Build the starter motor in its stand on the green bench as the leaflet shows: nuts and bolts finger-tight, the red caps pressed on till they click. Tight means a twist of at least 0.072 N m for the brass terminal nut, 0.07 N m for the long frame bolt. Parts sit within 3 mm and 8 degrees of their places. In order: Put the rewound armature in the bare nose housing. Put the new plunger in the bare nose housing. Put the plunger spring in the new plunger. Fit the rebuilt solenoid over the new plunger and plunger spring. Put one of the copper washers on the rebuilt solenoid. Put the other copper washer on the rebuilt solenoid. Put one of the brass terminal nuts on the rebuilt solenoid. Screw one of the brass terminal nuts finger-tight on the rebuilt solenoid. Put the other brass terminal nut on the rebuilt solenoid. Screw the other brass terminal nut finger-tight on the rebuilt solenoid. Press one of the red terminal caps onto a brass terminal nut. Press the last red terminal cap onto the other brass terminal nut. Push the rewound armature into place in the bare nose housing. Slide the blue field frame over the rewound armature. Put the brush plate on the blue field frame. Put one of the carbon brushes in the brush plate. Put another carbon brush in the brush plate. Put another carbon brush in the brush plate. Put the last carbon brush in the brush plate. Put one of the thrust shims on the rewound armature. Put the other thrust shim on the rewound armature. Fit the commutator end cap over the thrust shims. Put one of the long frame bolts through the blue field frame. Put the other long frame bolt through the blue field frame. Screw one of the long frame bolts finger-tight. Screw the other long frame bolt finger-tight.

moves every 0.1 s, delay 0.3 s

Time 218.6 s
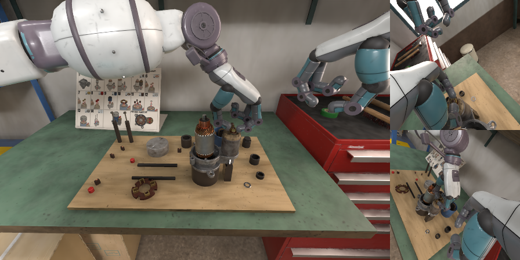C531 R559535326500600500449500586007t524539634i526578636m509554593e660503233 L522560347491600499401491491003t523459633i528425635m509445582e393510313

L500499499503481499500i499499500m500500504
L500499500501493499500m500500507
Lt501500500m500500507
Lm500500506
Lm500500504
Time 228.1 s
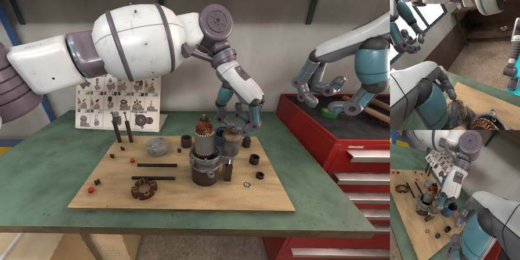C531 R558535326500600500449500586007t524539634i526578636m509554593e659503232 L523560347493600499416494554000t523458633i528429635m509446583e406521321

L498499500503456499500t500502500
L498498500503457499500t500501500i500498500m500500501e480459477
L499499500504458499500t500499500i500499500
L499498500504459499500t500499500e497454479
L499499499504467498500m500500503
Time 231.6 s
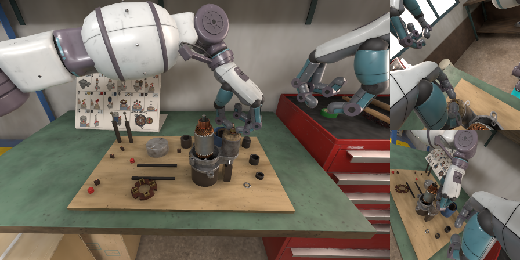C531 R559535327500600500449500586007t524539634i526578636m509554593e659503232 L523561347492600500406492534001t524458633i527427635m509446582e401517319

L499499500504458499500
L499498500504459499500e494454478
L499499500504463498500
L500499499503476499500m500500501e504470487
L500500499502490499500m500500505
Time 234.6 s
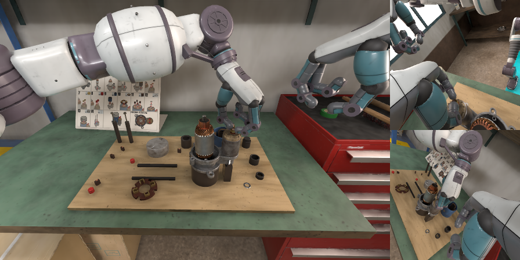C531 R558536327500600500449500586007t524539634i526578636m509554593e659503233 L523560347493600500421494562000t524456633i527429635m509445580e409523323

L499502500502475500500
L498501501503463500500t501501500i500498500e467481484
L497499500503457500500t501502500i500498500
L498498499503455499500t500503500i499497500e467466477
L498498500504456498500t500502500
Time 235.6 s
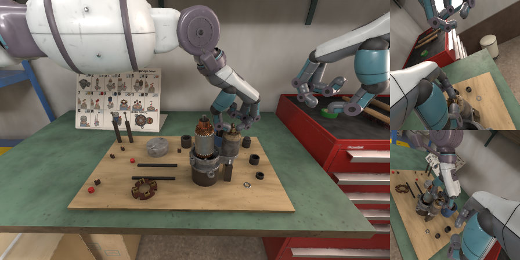C531 R559535326500600500449500586007t524539634i526578636m509554593e660503233 L522561347492600498408492462004t524460633i527425636m509446582e392501309

Lm500499505
hold
Lm500500502
hold
Lt500497500i501503500m500500501
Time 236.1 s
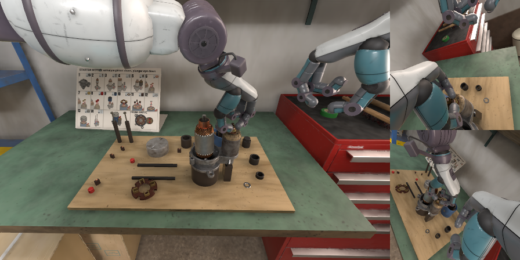C531 R559535326500600500449500586007t524539634i526578636m509554593e659503232 L522560347493600500419494441003t524459633i526425636m509446591e392494306

L500500500500502500500t500495500i501505500e500498499
L500501500499510500500i501505500
L501501500498523501500t500496500i500500499
L500501500497534501500t500500499i500502498
L501501501497540500500t501498498i501505497m500500498e503541518
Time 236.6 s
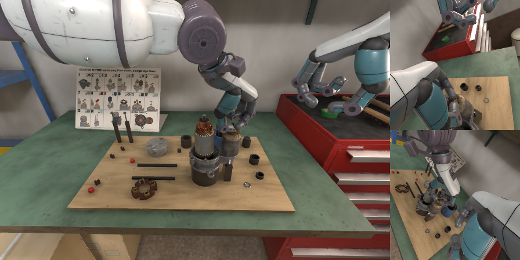C531 R558535326500600500449500586007t524539634i526578636m509554593e659503233 L522560347493600500416494446000t524455633i527427636m509446593e392495307

L501502501496542500500t501495496i501509496m500501496
L502502500496543500500t501493496e520537521
L502502500496545500500m500500496
L502502500496546500500m500500496e535529521
L502502499496542501500t501492496m500500496
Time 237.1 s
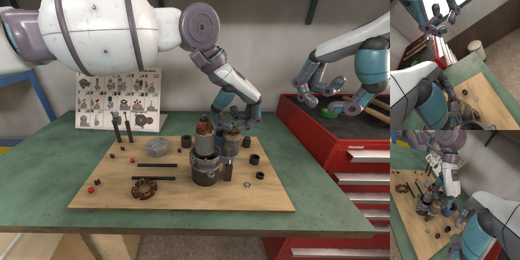C531 R558535326500600500449500586007t524539634i526578636m509554593e659503232 L523560347493600500401493511000t524456633i527428635m509446589e396513315

L502502499497526501500m500500496
hold
L500501500i501507497m500500496
L500501500500500501500
Lm500499497
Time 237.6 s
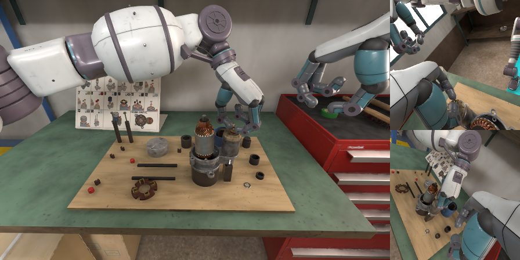C531 R558535326500600500449500586007t524539634i526578636m509554593e659503232 L524560347494600500422495562000t524457633i527429635m509446583e408523322

Lt501493497i501505498
L500501500500498501500t500498499i500501499m500500501
L499501500501493501500t500501500i500499500
L499501501502480500500e480488491
L498501501502466500500t500502500i500498500
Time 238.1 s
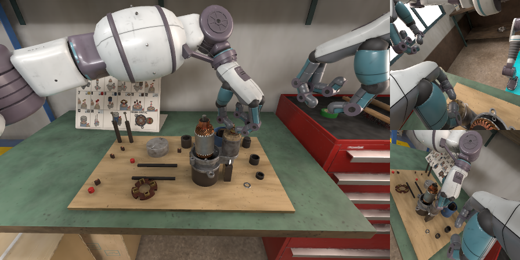C531 R558535326500600500449500586007t524539634i526578636m509554593e659503233 L524560347493600499421495561000t524457633i527429635m509445580e409523323

L497499500503458499500e465476481
L497499500504455499500t500502500i500498500
L498498500504456499500t500501500e474462477
L499498500504458499500
L499498500504459498500i499500500e490456478
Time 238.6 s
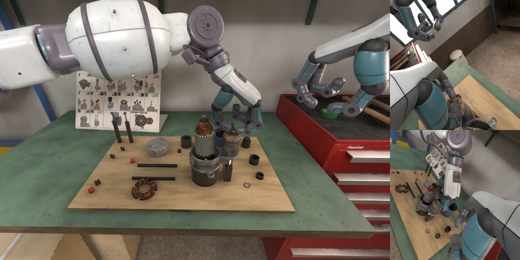C531 R559535326500600500449500586007t524539634i526578636m509554593e660504233 L523561347491600499401491509003t524459633i527426635m509446581e396513316

L499498500504460498500
L499498500503470499500
L500499499502485499500m500500505e504481492
Li500499500m500500508
Lm500500508
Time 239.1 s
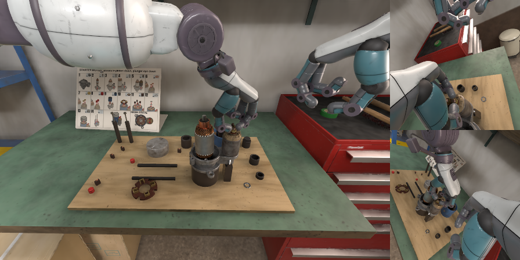C531 R558535327500600500449500586007t524539634i526578636m509554593e659504233 L522561347493600499417493445004t523460633i527425635m509446581e393494307

Lm500500506
hold
L500500500t501498500i500502500m500500503
L500500500500501500500t501495500i501505500
L500500500500506501500
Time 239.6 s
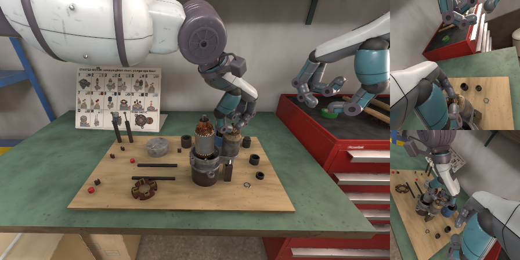C531 R558535326500600500449500586007t524539634i526578636m509554593e659503233 L522560347493600500419494442004t523460633i527424635m509446591e393492305

L500501500499519501500t500496500i499500500
L500501500497531500500t500497500i500499499
L500501501497538500500t500501500i500502499
L501501501497540500500t500498498i501506498m500500497e507540519
L502502500496542500500t500497498i501507498m500501496
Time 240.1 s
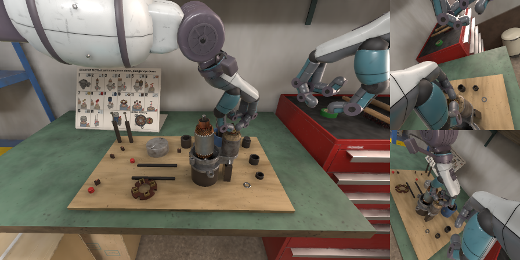C531 R558535326500600500449500586007t524539634i526578636m509554593e659503233 L522560347492600500408493462000t524455633i527426635m509446593e391499309

L502502500496544501500t501496497m500501496e527536523
L502502500496546501500t501494497i501506498m500500496
L502502499496546501500t502493497i501506498m500500496e541523521
L502502499496533501500i501507497m500500496
L501502499498516501500t502492496m500500496
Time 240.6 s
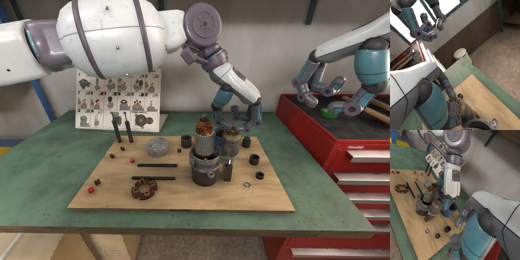C531 R558535326500600500449500586007t524539634i526578636m509554593e659503233 L523560347493600501407493536000t524456633i527428635m509447588e400518319

hold
Lt502491496i501507497m500500496
Li501506497
L500501500500499501500t501496498i501503499m500500499
L500501500500497501500t500501500i500499500m500500502
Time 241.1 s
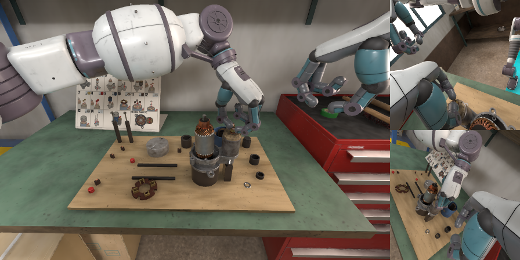C531 R558535326500600500449500586007t524539634i526578636m509554593e659503233 L523560347493600500422495562000t523457633i527429635m509446582e408522322

L500501500501485500500
L499501500502471500500t500501500m500500502e474486488
L497500500503460500500t500501500i500498500
L497499500503456499500t500502500i500498500e466468478
L498498500504455499500t500502500i499498500
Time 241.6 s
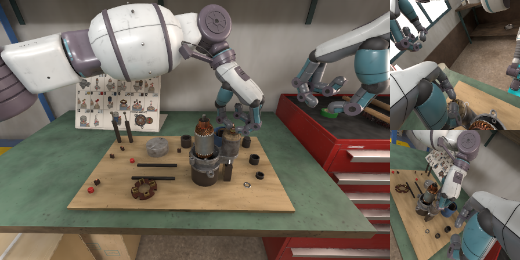C531 R558535326500600500449500586007t524539634i526578636m509554593e659503232 L523560347492600500411493545000t523458633i527428635m509447583e404519320

L498498500504457499500t500501500
L499500499504459499500e487459478
L499499500504460498500
L499498500504464499500e503458481
L500499499502478499500m500500502
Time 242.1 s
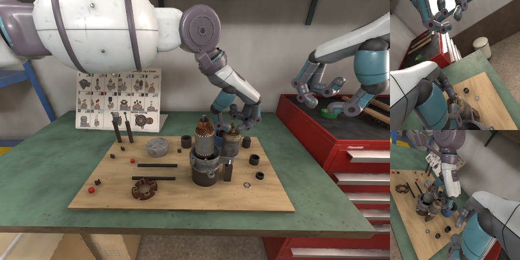C531 R559535327500600500449500586007t524539634i526578636m509554593e659503233 L522561347492600499404492472003t523459633i527425635m509446583e392502310

Lm500500505
L500500501t501500500i500499500m500499507
L499500501501500500500m500499506
hold
Lm499500502
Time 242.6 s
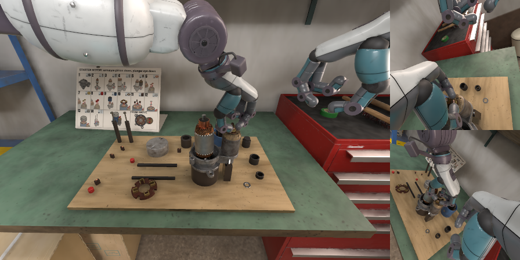C531 R558535326500600500449500586007t524539634i526578636m509554593e659503233 L522560347493600499419494442003t523460633i527425635m509446588e393491305

Lt500498500i500502500m499500502
L501500500500501500500t500495500i500505500
L501500500500505500500m500500501e497516507
L501500500499516500500t500496500i501505500e493533513
L499502501498527500500t500501500i500500499
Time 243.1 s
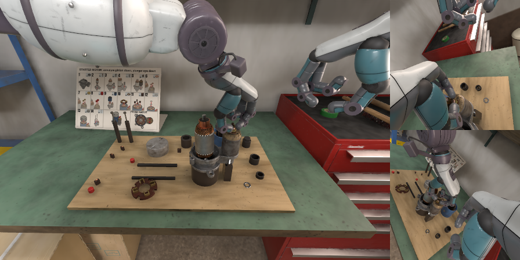C531 R558535326500600500449500586007t524539634i526578636m509554593e659503233 L522560347493600500419494442001t524458633i527426635m508446593e393490305

L500502501497534501500t501499498i501503498m500500499
L501502501497538501500t501495497i501506497m500500496e507536517
L502502500496542500500t501496498i501505498
L502502500496544500500i501506498m500500496
L502502499496545501500t501494497m500500496e533531522
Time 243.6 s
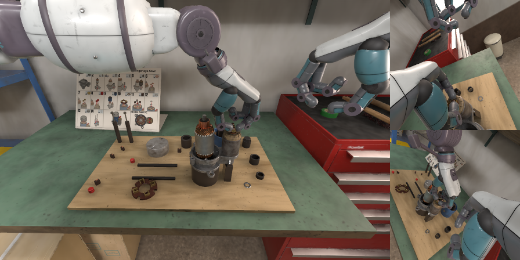C531 R558535326500600500449500586007t524539634i526578636m509554593e659503232 L523560347492600501401492485000t524456633i527428635m508446592e392508312

L502502499496546501500i501507497m500500496
L502502499496538501500t501493497m500500496e536517516
L502502499497521501500
Lt501491496i501507496m500500496
L500501499500501501500
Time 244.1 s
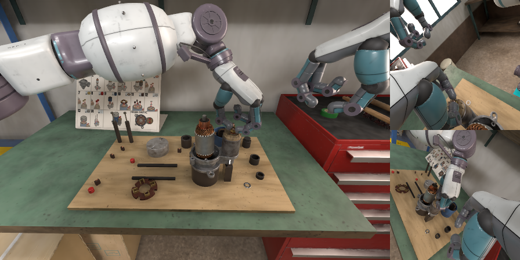C531 R558535326500600500449500586007t524539634i526578636m509554593e659503232 L523560347494600500418495557000t524457633i527429635m508446585e406523322

Lt502491496i501507497m500500497
Lm500499497
L500501500500499501500t501495498i501504498m500499499
L500501500500498501500t500499500i500501500m500500501
L500501500501490500500t500501500i500499500m500501502
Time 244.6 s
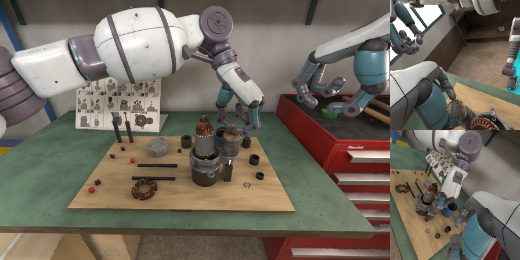C531 R558536327500600500449500586007t524539634i526578636m509554593e659503233 L524561347493600500422495562000t523457633i527429635m508445580e409524323

L499501500502475500500e477488490
L498501501503463500500t500501500i500498500
L497499500503456499500t500502500i500498500e465473480
L498499500504455499500t500502500i499498500
L498498500504457498500e476461477
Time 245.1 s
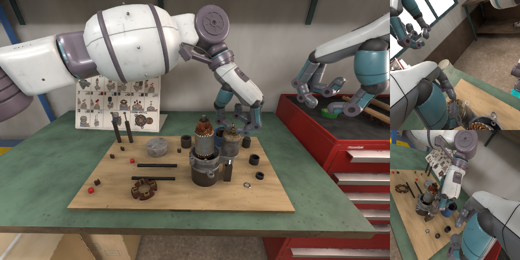C531 R559535326500600500449500586007t524539634i526578636m509554593e659503232 L523561347491600500407492536001t523458633i527427635m508446581e401519319

L499499500504458498500i500499499
L499499500504459499500
L499498499503462499500e501458482
L500498499503475499500t501499500m500500504
L500499500502489499500i500500501m500500507
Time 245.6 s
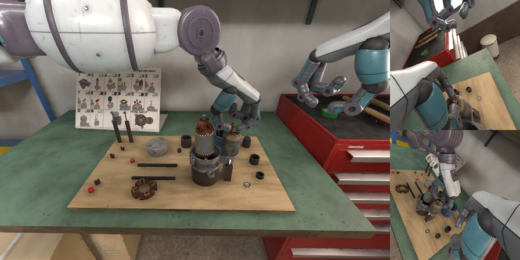C531 R559535326500600500449500586007t524539634i526578636m509554593e659503232 L522561347492600499408492461004t523460633i527425635m508446581e392500309

Lm500500508
Lm500500507
hold
hold
L500499499500501500500t500497500i500503500m500499502
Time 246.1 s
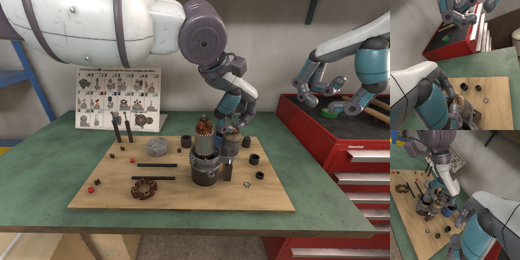C531 R558535326500600500449500586007t524539634i526578636m509554593e659503232 L522560347493600499419494442003t524459633i527425635m508446590e393493306

L500500500500505500500t500495500i500505500
L500501500499518501500i500505500
L501502500498531501500t500496500i500500499
L501502501497538500500t500501500i500502499e501539517
L501502501496541500500t501498498i501505497m500500498
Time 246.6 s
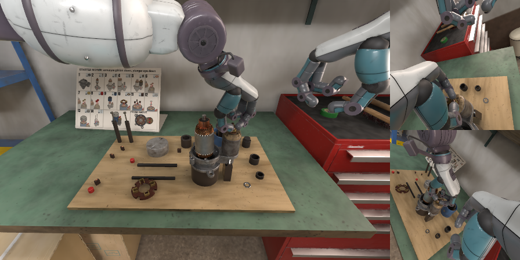C531 R558535326500600500449500586007t524539634i526578636m509554593e659503233 L522560347492600500413494450000t524455633i527427636m508445593e392496307

L502501500496543500500t501495497i501508497m500501496
L502502499496544500500t501492496i502509496e526535522
L502502499496545501500m500500496
L502502499496545501500m500500496e541523521
L502502499496534501500m500500496
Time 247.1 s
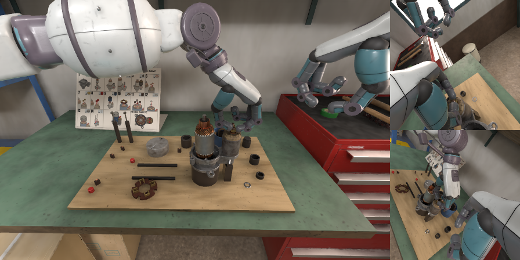C531 R558535326500600500449500586007t524539634i526578636m509554593e659503232 L523560347493600501402493520000t523456633i527428635m508446590e397515317

Lm500500496
L501501499499504501500
Lm500500496
Lt502492496i500507497
L500501500500499501500t501496499i500503499m500500499
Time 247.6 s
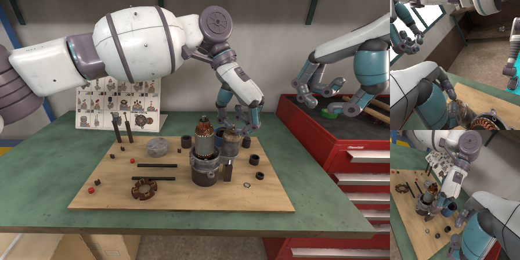C531 R558536327500600500449500586007t524539634i526578636m509554593e659503233 L524561347493600500422495562000t523457633i528429635m509446584e408523322

L500501500500497501500t501500500i501500500m500500502
L500501500501486500500t500501500i500499500
L499501500502471500500i500498500m500500502e473487488
L497501500503460500500t500501500
L497499500504455499500t500502500i500497500e465469478
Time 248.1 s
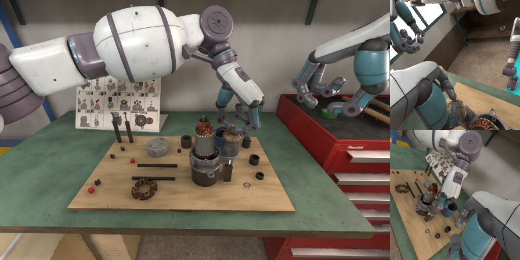C531 R558536327500600500449500586007t524539634i526578636m509554593e659503233 L524561347492600500417494556000t523457633i528429635m509446583e407522322

L498498500504455499500
L499498500504457498500e477459476
L499499499504458498500
L499498500504459499500i500499500m500500503
L499498499504465499500t501500500m500500505e503460483
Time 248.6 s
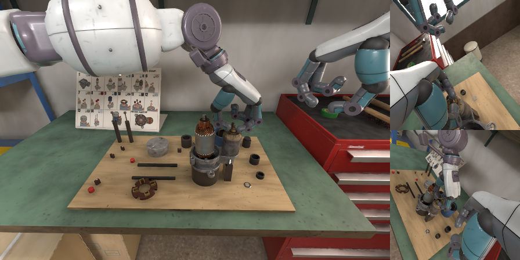C531 R559535326500600500449500586007t524539634i526578636m509554593e659503233 L523561347491600499401491486004t523460633i527425635m508446584e393506312

L500498500503479499500m500500504
Lt501499500m500500504
Li499500500m500500503
Lm500500503
L500500500
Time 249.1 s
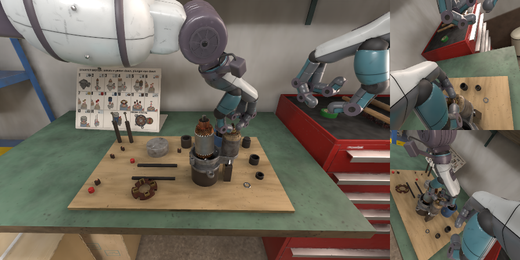C531 R558535327500600500449500586007t524539634i526578636m509554593e659503233 L522561347493600500419494442004t524460633i527424635m508446589e393492306

Li500501500m500500502
L500500499500501500500t500496500i500504500
L500500500500502500500t500495500i501505500e497511504
L500501501499511500500i501505500e494527510
L500501501498523500500t500496500i500500499
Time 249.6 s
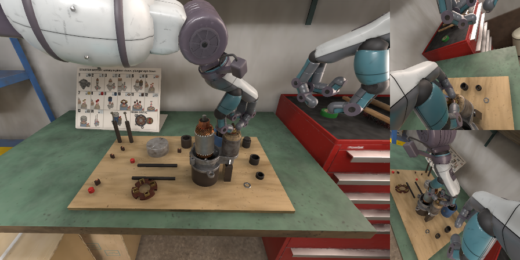C531 R558535327500600500449500586007t524539634i526578636m509554593e659503233 L522561347493600500419494442002t524458633i527426636m509446593e393492306

L500501500497532500500t500500499i500502498
L501501500497537500500t501497497i501505497m500500498
L502501500497540500500t501495496i502509496m500501496
L502502500496543500500t501493496i502509496e520536520
L502502499496545501500m500500496
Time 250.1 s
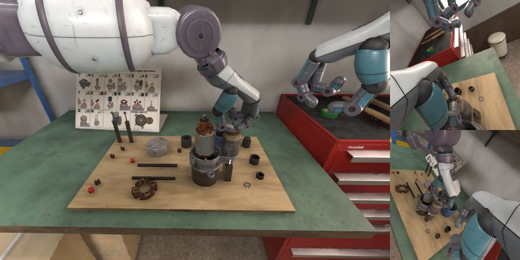C531 R558535326500600500449500586007t524539634i526578636m509554593e660503233 L523560347493600500402493479000t524455633i527427635m509446593e392508312

L502502499496546501500t501492496m500500496e538525521
L502502499496543501500m500500496
L502502499497528501500m500500496
hold
Li501507497m500500496
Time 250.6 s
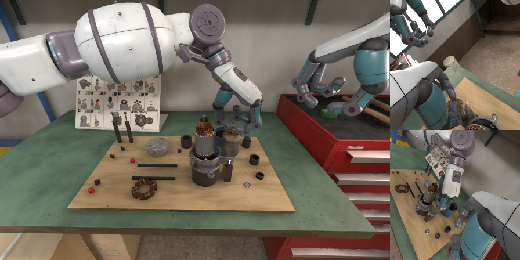C531 R558535326500600500449500586007t524539634i526578636m509554593e659503233 L523560347494600501416495554000t524456633i528428635m509447586e405523322

hold
Lt502491496m500499497
Lt501493497i500505498
L500501500500498501500t500498499i500502499m500500501
L500501500500495501500t500501500i500499500
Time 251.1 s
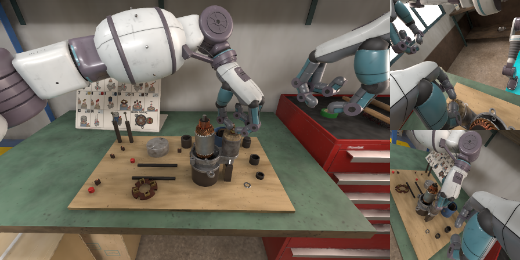C531 R558535326500600500449500586007t524539634i526578636m509554593e659503233 L524560347493600500422495562000t524456633i528429635m509446581e409525323

L500501500502481500500e483491493
L499501500503467500500t500501500i500498500
L497499500503458500500t500501500i500498500e464475481
L497499500503455499500t500502500i500498500
L498499500504456499500i500498500m500500501e472465478
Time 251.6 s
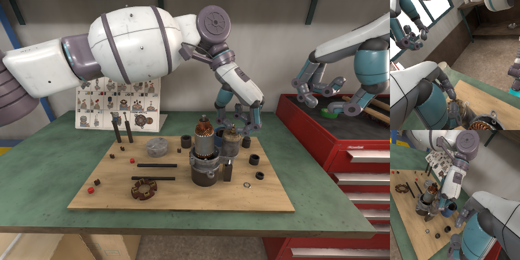C531 R558536327500600500449500586007t524539634i526578636m509554593e659503232 L523561347492600500409493541000t523458633i528428635m509446582e403522320

L499498500504457498500t500501500
L499498500504458499500e489456479
L499499499504459499500m500500504
L500499499504469499500i499499500m500500507
L500499499503484499500t501500500m500500508e502481492
